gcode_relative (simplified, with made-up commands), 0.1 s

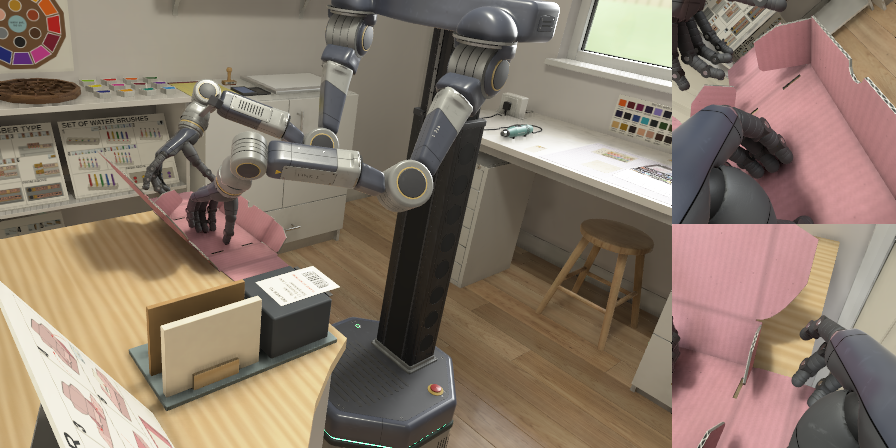R 551 -182 873, 1 49 -87, 100 -1 0, 96, tips 17 -32 113, 21 130 107, 3 89 126, -15 71 116, -32 69 110. L 550 -9 837, 4 0 -100, -6 100 0, 47, tips 15 -15 124, 21 -77 125, 4 -77 125, -12 -79 122, -28 -80 109. Base. Camera 1049 942 1389, -59 -68 -43, -78 61 10

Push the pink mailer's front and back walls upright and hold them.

T1 G91 G1 X4.2 Y-1.1 Z-0.2 A3.4 B0.4 C1.7 S96.0
T1 M100 (middle) 0.2 -4.6 0.6
T1 M100 (ring) 0.7 -4.3 -1.0
T1 M100 (little) 1.6 -3.7 -1.1
T2 G91 G1 X0.0 Y0.0 Z0.0 A0.0 B0.0 C0.0 S43.8
